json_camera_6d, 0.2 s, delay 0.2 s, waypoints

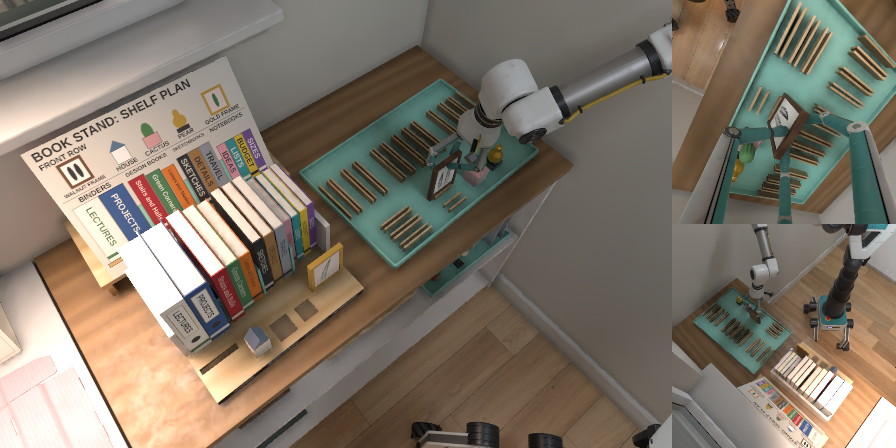R 261 -133 1127, -14 36 92, -63 -75 20, 37, tips 0 2 196, 31 20 200, -30 19 200. Base. Camera 1007, 0 -52 -85
{"arm": {"position": [0.261, -0.133, 1.127], "rotation": [-0.763, 0.552, -0.336, -0.630, -0.751, 0.197], "gripper": 0.037, "thumb": [0.000, 0.002, 0.196], "index": [0.031, 0.020, 0.200], "middle": [-0.030, 0.019, 0.200]}, "base": [0.000, 0.000, 0.000]}

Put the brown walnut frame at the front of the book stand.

{"arm": {"position": [0.261, -0.132, 1.127], "rotation": [-0.763, 0.549, -0.340, -0.630, -0.750, 0.202], "gripper": 0.020, "thumb": [0.000, 0.010, 0.192], "index": [0.025, 0.010, 0.198], "middle": [-0.024, 0.009, 0.198]}, "base": [0.000, 0.000, 0.000]}
